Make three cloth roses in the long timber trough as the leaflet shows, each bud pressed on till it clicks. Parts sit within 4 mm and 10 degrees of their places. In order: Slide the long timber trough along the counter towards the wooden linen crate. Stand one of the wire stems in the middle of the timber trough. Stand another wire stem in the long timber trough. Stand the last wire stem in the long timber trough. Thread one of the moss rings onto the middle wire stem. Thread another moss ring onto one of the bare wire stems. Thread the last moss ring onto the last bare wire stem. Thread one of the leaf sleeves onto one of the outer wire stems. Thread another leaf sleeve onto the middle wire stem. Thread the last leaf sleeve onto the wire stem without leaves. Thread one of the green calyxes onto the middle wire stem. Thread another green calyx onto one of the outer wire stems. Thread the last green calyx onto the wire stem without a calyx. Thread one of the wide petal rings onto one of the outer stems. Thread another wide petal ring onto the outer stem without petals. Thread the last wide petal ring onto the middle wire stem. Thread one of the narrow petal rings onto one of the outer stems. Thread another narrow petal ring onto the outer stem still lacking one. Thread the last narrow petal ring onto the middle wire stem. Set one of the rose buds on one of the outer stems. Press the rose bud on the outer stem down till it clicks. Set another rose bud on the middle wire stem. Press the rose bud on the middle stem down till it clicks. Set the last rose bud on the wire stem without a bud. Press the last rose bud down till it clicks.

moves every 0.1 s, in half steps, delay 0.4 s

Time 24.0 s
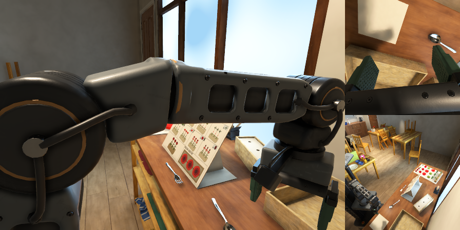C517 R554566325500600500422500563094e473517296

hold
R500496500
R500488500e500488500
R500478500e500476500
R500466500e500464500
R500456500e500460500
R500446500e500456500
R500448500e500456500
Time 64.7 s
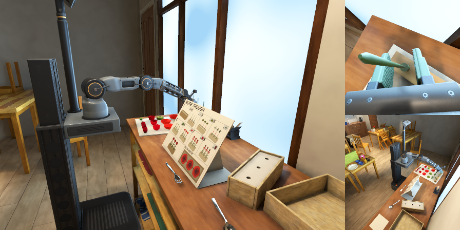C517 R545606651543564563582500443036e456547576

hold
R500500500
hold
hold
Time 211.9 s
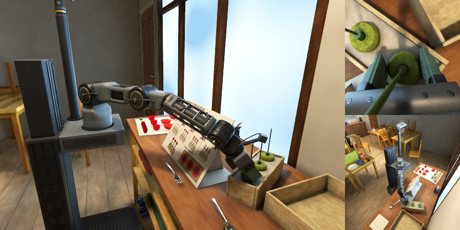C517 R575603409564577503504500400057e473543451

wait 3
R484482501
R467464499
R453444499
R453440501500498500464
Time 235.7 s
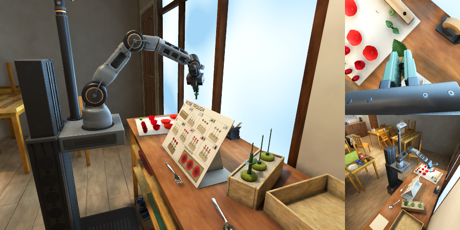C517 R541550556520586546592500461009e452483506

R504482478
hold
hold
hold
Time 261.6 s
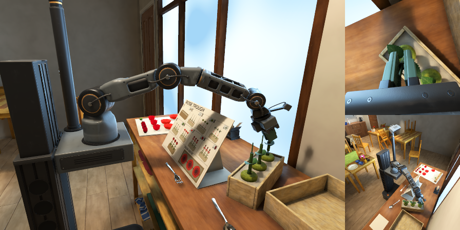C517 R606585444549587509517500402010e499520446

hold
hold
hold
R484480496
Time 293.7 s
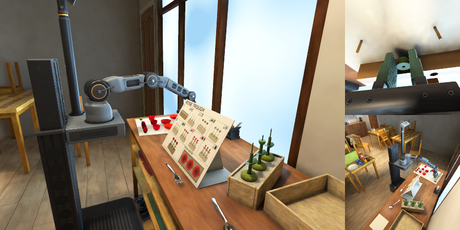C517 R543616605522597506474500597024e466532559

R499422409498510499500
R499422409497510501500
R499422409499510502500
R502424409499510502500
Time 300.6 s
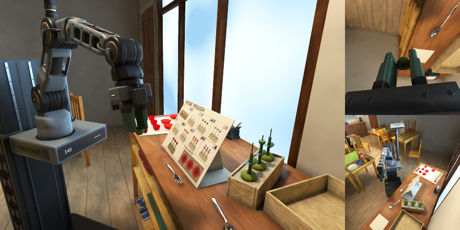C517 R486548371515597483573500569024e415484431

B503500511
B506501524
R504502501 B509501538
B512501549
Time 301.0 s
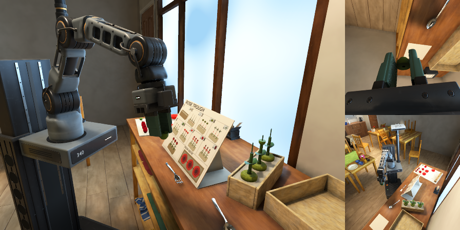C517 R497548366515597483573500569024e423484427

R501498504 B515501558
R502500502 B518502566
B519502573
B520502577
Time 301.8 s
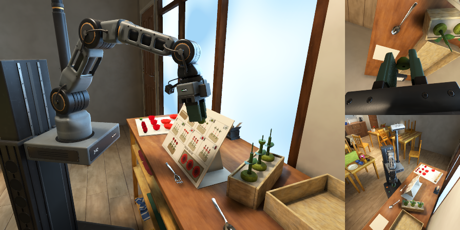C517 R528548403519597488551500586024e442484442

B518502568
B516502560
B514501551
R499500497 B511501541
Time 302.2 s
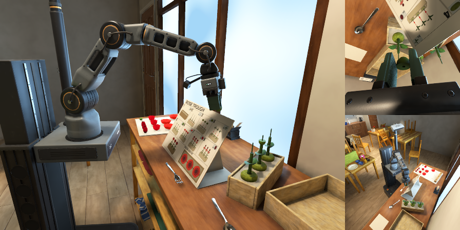C517 R547548439522597493530500596024e454484457

B508501530
B504501519
R499500497 B503501507
R500500496 B508501501
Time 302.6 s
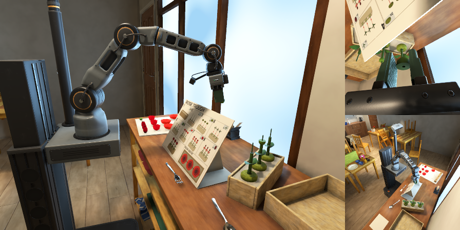C517 R555548466523597497513500599024e460484468

B515501500
B515501498
hold
hold
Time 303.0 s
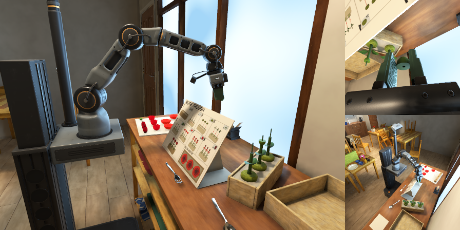C517 R556548474523597498509500600024e462484470

hold
hold
hold
hold
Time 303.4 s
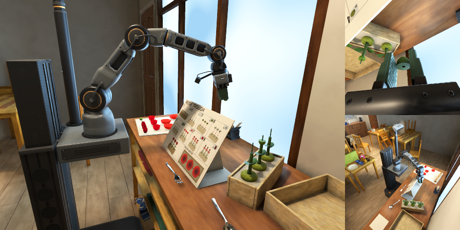C517 R561548474523597498509500600024e465484471

hold
hold
hold
hold
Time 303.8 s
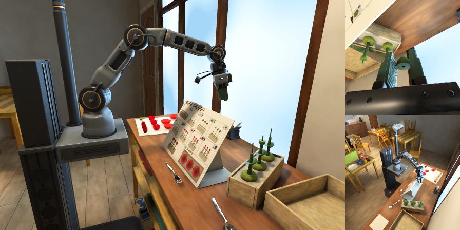C517 R561548474523597498509500600024e465484471

R504500475500502500500 B500500500
R508500444500506500500
R512500412500510500500
R514500395500512500500
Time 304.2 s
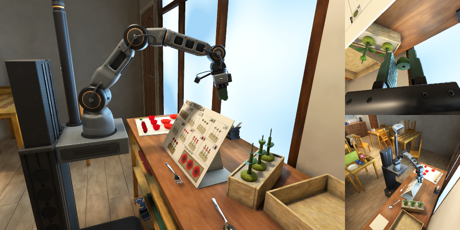C517 R561548475523597498509500600024e465484472

R516502387500512500500
R518506384500512500500
R517510385500512500500
R516516387498512499500
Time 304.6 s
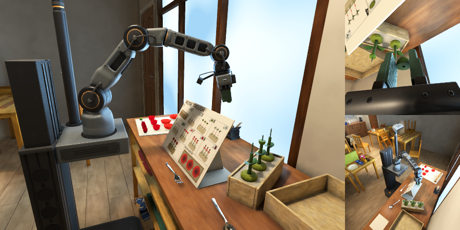C517 R563548459522597497515500599024e467486466

R515528389498512499500
R515540394500514500500
R514556404500512500500
R512564417498510499500
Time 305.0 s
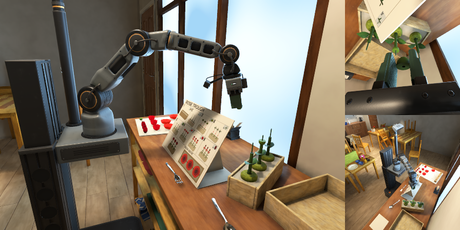C517 R566549438522597496522499597024e471490459

R509560442498508499500
R506546465498506499500
R503526486
hold
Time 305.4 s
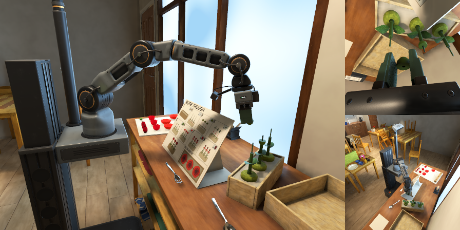C517 R569561414521598493531500595024e479503447

R500500500500500500500
hold
R500500500
R500504500
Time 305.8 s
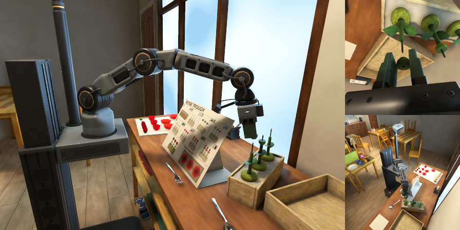C517 R570567410521597492534500594024e480507444

R500508500
R500512500
R501512498
R500512500
R500510500
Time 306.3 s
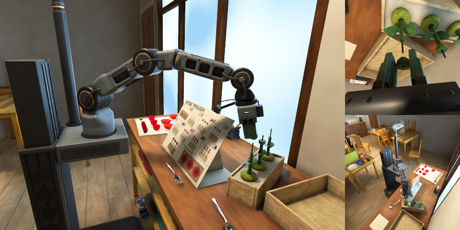C517 R570568410521597492534500594024e480507444

R500510500
R500512500
R500512500
R500512500
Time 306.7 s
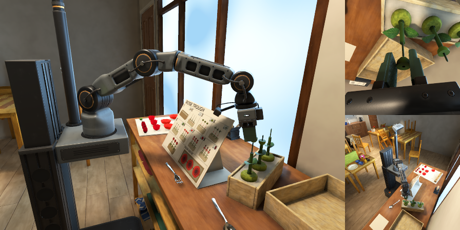C517 R570570410521597492534500594024e481508444

R500510500
R500512500
R500510500
R500510500
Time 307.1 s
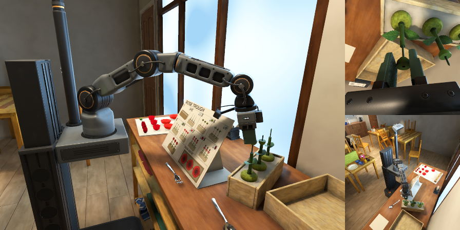C517 R570573409521597492534500594024e481508444

R500510500
R499512502
R499512502
R500510500
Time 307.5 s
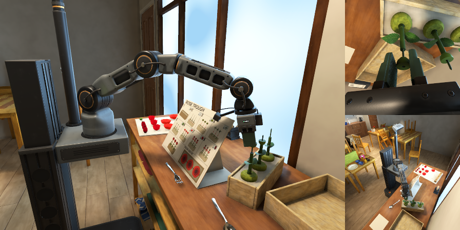C517 R570575409521597492534500594024e481509444

R500510500
R500510500
R500512500
R500510500500500500514
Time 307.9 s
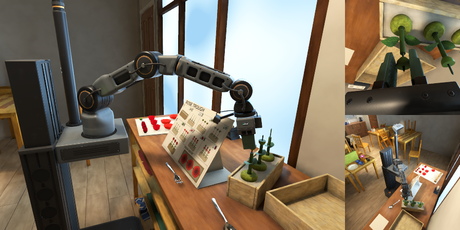C517 R570577410521597492534500594024e482510444

R498508499
hold
R500500500
hold
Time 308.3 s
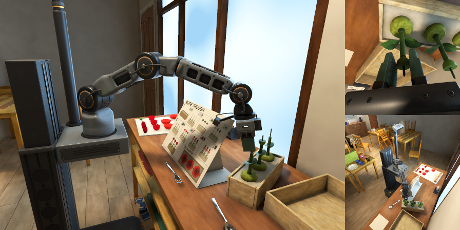C517 R570579410521597492534500594024e482510444

hold
hold
hold
R500476500
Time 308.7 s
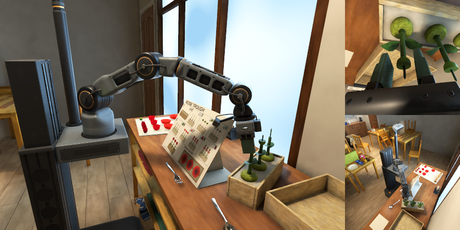C517 R570580410521597492534500594038e482510443

R498452499
R483434498501502503500
R461434498502504505505
R426438501503508508500
R398446512504510509500
R387460540505514512500
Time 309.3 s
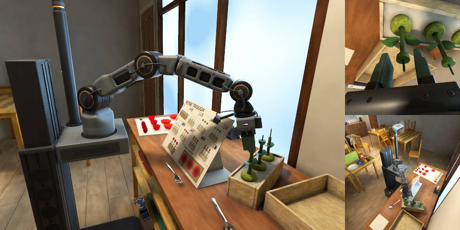C517 R569574409521597492534500594038e480507444

R391476571506514514500
R404488595508514515500
R411494608508514515500
R418496616508514515500
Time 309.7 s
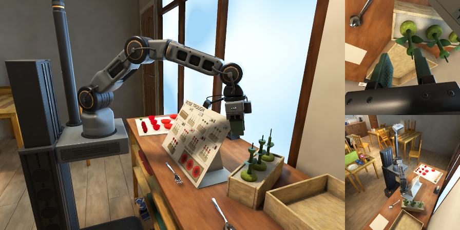C517 R553562411516599493540500592043e467489448

R425500619507514513500
R427502620507514513500
R427502620509512513500
R427500620509512513500
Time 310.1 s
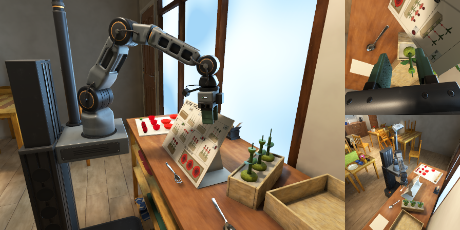C517 R533559430506600497549500587043e453477458

R430500619509514513500
R430500619510514512500
R430500619510512512500
R429500621510512512500
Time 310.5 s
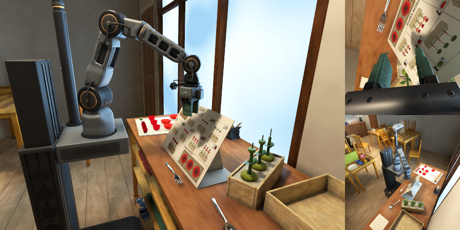C517 R518559455497600502557500582043e442471466

R430502619510514512500
R431508622511514510500
R435512622511514510500
R437518623511514510500
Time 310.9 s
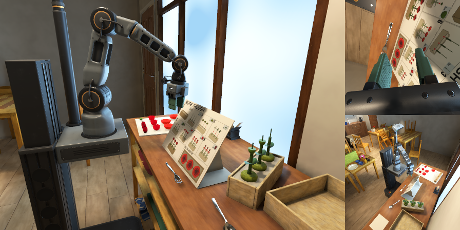C517 R505559477491599507563500577043e434469470

R441522623511514510500
R443528624513514511500
R446534623513514511500
R448540622511512510500
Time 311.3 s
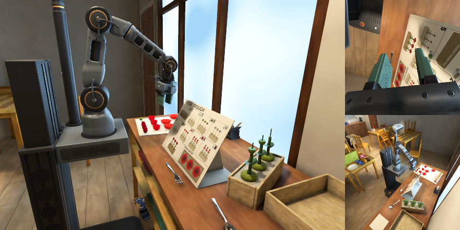C517 R489560505485598515571500570043e427468473

R452542624512512508500
R454544624512514508500
R453546622513514509500
R455546623514514507500
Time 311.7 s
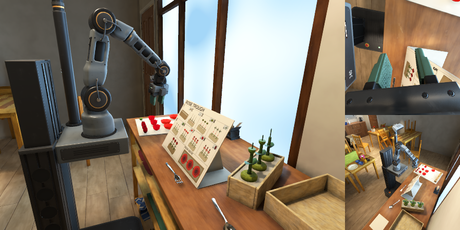C517 R477567530480595524578501563043e431469480

R455546623513514506500
R454546624513514506500
R454546624513514506500
R455546623513514506500
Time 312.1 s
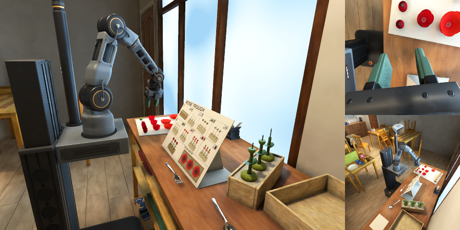C517 R467576555477592533583501556043e437474493

R455546623514514507500
R454546624515514505500
R454546624513514504500
R454546624513514504500
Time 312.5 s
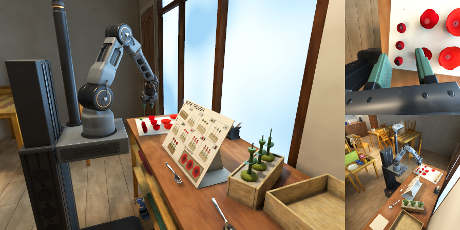C517 R458585580477588542588501548043e439482510

R455548623513514504500
R458546611512512504500
R464544594512510504500
R475540568510508503500
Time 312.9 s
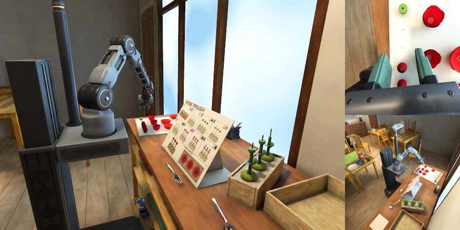C517 R448595606478583552592500539043e437495526

R485536544
R491522522
hold
hold
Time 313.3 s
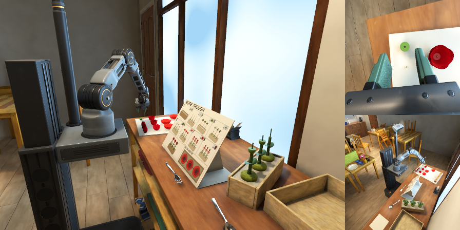C517 R439604627480578559595500532043e434509537

hold
R502516501
R503532504
R503542504500502500500
